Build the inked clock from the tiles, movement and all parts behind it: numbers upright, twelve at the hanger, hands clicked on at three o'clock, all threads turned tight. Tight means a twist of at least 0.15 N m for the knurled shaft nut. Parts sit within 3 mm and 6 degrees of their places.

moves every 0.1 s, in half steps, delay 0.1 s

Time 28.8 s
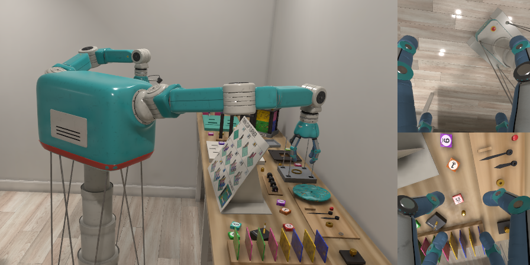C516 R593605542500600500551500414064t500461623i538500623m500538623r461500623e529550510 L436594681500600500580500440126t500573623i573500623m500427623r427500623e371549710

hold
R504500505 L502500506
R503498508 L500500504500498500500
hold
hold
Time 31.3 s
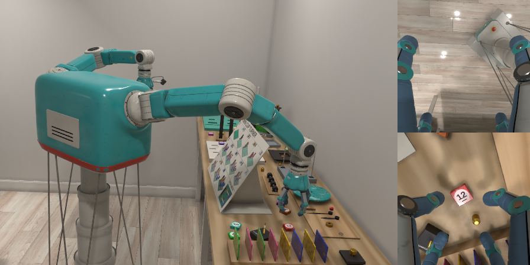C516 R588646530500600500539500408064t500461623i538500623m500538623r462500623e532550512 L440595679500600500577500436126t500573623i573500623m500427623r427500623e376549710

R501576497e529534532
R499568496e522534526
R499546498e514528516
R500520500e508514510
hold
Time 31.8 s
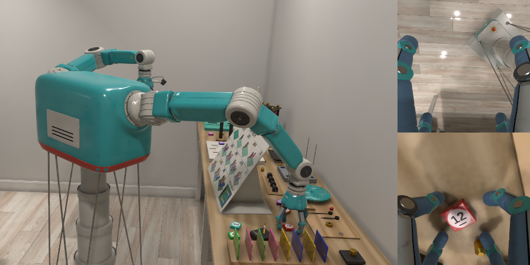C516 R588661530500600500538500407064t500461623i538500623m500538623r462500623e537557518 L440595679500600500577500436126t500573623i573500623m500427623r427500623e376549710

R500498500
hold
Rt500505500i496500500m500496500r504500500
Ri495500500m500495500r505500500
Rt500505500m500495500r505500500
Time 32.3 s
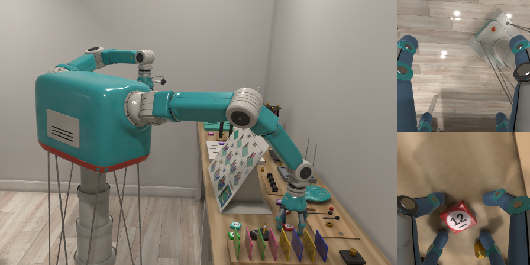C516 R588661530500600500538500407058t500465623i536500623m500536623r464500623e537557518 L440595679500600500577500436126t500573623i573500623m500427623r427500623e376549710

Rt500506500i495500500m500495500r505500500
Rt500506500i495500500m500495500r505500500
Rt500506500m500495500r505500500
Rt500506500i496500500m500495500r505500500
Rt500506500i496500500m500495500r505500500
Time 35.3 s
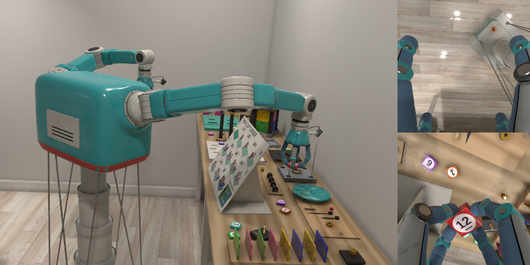C516 R590610552500600500458500409028t500481623i520500623m500523623r479500623e530546511 L440595679500600500577500436126t500573623i573500623m500427623r427500623e376549710

R500470517500522500500
Rm499491497
Rm499491497
Rm499491497
Rm499491496
Rm499491496
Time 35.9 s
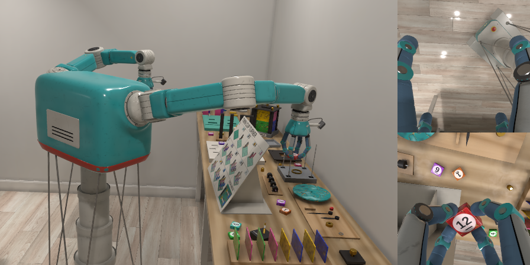C516 R590605555500600500446500416028t500481623i520500623m500523623r479500623e531546513 L440595679500600500577500436126t500573623i573500623m500427623r427500623e376549710

Rm498491496 B500500504
Rm498491497 B500500515
Rm498491497 B500500532
R499496503m498491497 B500501548
Rm498491497 L496498501 B500502558
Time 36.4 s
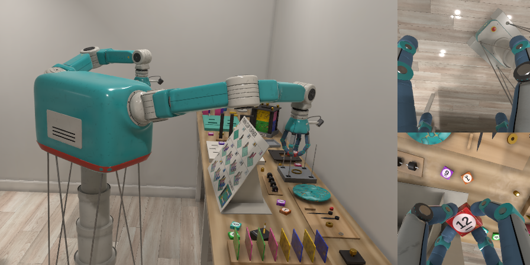C516 R592605566500600500451500413028t500481623i520500623m500523623r479500623e535546518 L435595680500600500581500441126t500573623i573500623m500427623r427500623e372549709

Rm498491497 B500503566
R501498502m498491497 B500504570
Rm498491497 B500507567
Rm498491497 B500509560
Rm498491496 B500511549
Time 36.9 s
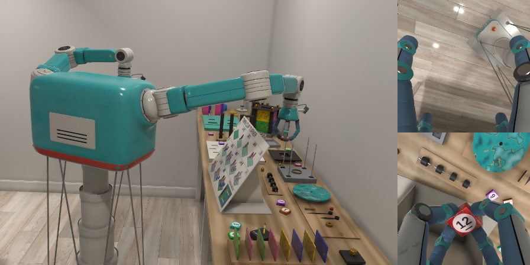C516 R593605610500600500473500404028t500481623i520500623m500523623r479500623e549546550 L414595684500600500592500462126t500573623i573500623m500427623r427500623e346549696

R499498498m498491496r511500495 B500512533
Rm498491496 B499514515
R502498493m498491497 L504498499 B501515502
Rm498491497 B507515499
Rm498491497 B517516493
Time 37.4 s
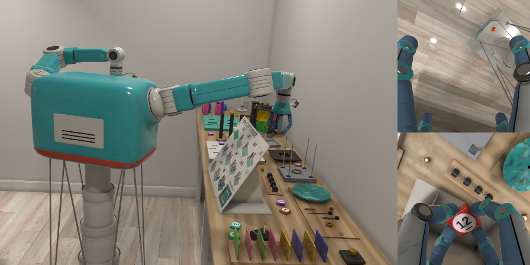C516 R592605631500600500483500401028t500481623i520500623m500523623r479500623e554546568 L405594685500600500596500472126t500573623i573500623m500427623r427500623e335549690

Rm498491497 B527515486
Rm498491497 B535514483
Rm498491497 B543513482
Rm498491497 B551512481
Rm498491497 B557511482
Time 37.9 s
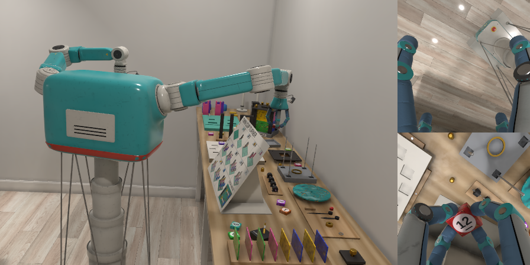C516 R595605659500600500486500401028t500481623i520500623m500523623r479500623e560546597 L408595708500600500597500474126t500573623i573500623m500427623r427500623e337549710

Rm498491497 B561511483
Rm498491497 B564510483
Rm498491497 B566509483
Rm498491497 B565508482
Rm498491496 B562507482
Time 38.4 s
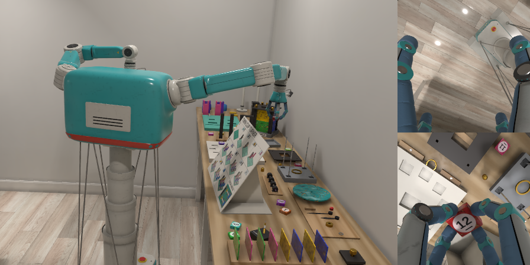C516 R601605694500600500488500401028t500481623i520500623m500523623r479500623e566546627 L413595740500600500597500476126t500573623i573500623m500427623r427500623e341549737

Rm498491496 B558506482
Ri493500497m498491496 B553505481
Rm498491497 B546505481
Rm498491497 B538504481
Rm498491497 B529504481
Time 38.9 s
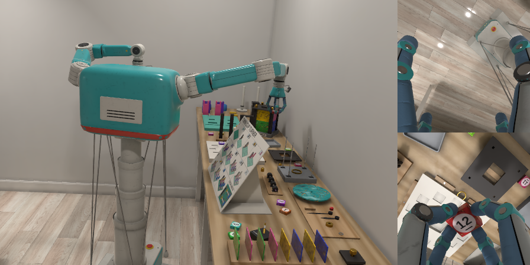C516 R607606727500600500489500401028t500481623i520500623m500523623r479500623e573546663 L418595771500600500597500477126t500573623i573500623m500427623r427500623e347549770

Rm498491497 B519504480
R500496494m498491497 B509504481
R500496494m498491497
Rm498491497
Rm498491497
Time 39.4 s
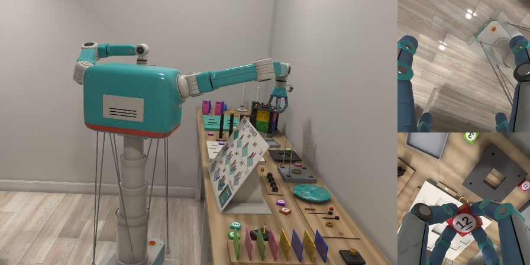C516 R609605726500600500486500401028t500481623i520500623m500523623r479500623e573546663 L422595776500600500596500474126t500573623i573500623m500427623r427500623e351549778

Rm498491497
Rm498491497
Rm498491497
Rm498491497r512500495
Rm498491497
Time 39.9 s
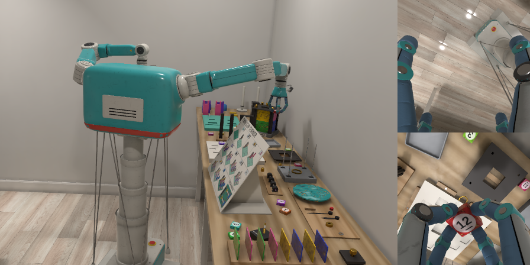C516 R609605726500600500486500401028t500481623i520500623m500523623r479500623e573546663 L422595776500600500596500474126t500573623i573500623m500427623r427500623e351549778

Rm498491496
Rm498491496 B500500500
R488512496500514500500m498491496
R474532493500532500500m497491497
R457556486500554500500m497491497
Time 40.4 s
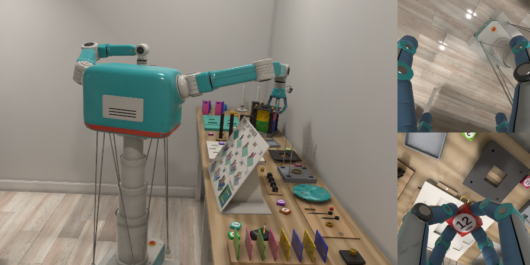C516 R607608726500600500479500402028t500481623i520500623m500522622r479500623e573546663 L422595776500600500596500474126t500573623i573500623m500427623r427500623e351549778

R440576482500572500500m497491497
R431588481501584502500m497491497
R429592481501588502500t500507497i491500497m497490497r513500495
R427592482501588502500t500508496i490500496m497489496r514500494
R429590481501586502500t500509496i489500495m497487495r515500493
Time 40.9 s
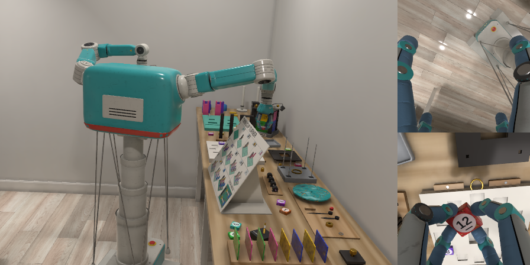C516 R589632721500600500416500446028t500481623i520500623m500522623r479500623e573547657 L422595776500600500596500474126t500573623i573500623m500427623r427500623e351549778

R443578485501570502500m497487495
R462564490500548500500m497487495
R481538494500526500500m497488495r513501494
R492514496t500506497i493501497m497491496r510500496
R499500498500502500500m497491497
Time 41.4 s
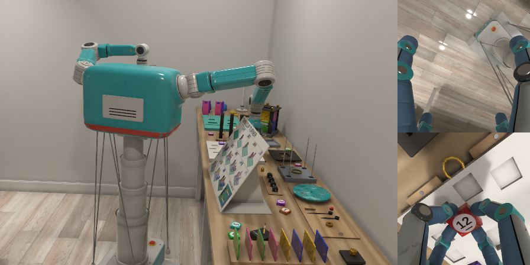C516 R580647718500600500402500481028t500481623i520500623m500522623r479500623e574549661 L422595776500600500596500474126t500573623i573500623m500427623r427500623e351549778

Rm497491496r512501495
Rm497491496
R510506492500502500500m497491496
R520518480500504500500m497491497
R521530477m497491497
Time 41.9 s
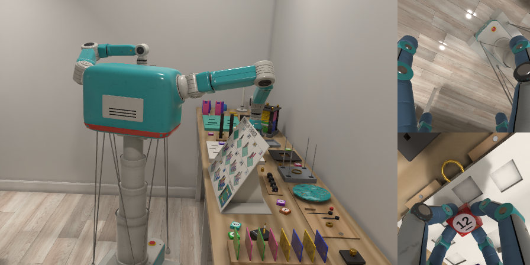C516 R582649716500600500401500483028t500481623i520500623m500522622r479500623e574550661 L422595776500600500596500474126t500573623i573500623m500427623r427500623e351549778

R519534482500502500500m497491497
R511530490500502500500m497491497
R503522497m497491497
R499512498m497491497
R499502498m497491497
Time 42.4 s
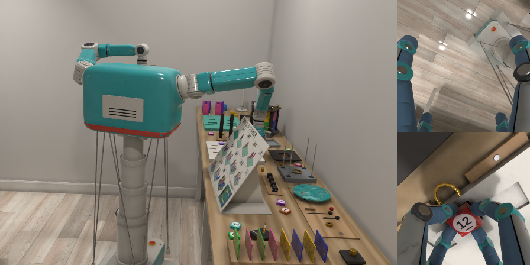C516 R584657714500600500401500484028t500481623i520500623m500523623r479500623e575552663 L422595776500600500596500474126t500573623i573500623m500427623r427500623e351549778

Rm497490496r512501495
Rt500506498m497490497r512501495
Ri493501498m497490497r512501495
R499496498i493501498m497491497r512501495
R499492498500502500500m497491497r512501495
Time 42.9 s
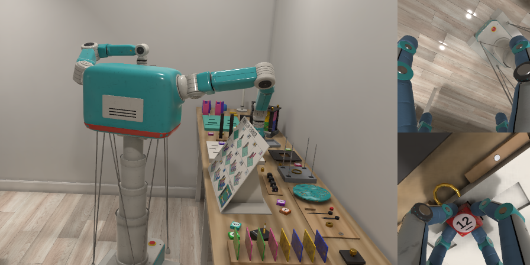C516 R584656714500600500401500484028t500481623i520500623m500522623r479500623e575552663 L422595776500600500596500474126t500573623i573500623m500427623r427500623e351549778

R499494498i493501497m497491496r512501495
R497500499i493501497m497491496r512501495
Ri493501497m497491496r512501495
Ri493501497m497491496r512501495
Ri493501497m497491496r512501495
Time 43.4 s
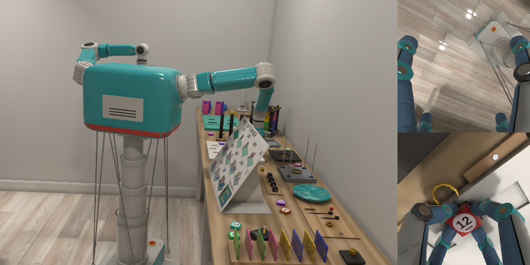C516 R584656714500600500401500485028t500481623i520500623m500522623r479500623e575552663 L422595776500600500596500474126t500573623i573500623m500427623r427500623e351549778

Ri493501497m497491497r512501495
Rt500505498i494501498m497492498r511501496
R500498500t500502499i497500499m499496499r505500498
Rt500499500i501500500m500500499r499500500
Rt500498500i502500500m500502500r498500500
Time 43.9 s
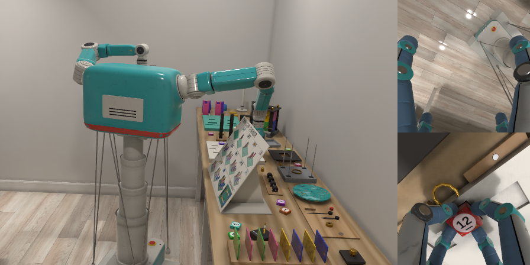C516 R584656714500600500401500485029t500480623i521500623m500523623r478500623e575552663 L422595776500600500596500474126t500573623i573500623m500427623r427500623e351549778

Rt500497500i503500500m500503500r497500500
Rt500496500i504500500m500504500r496500500
Rt500493500i506500500m500505500r495500500
Rm500503500
Rm500501500r498500500
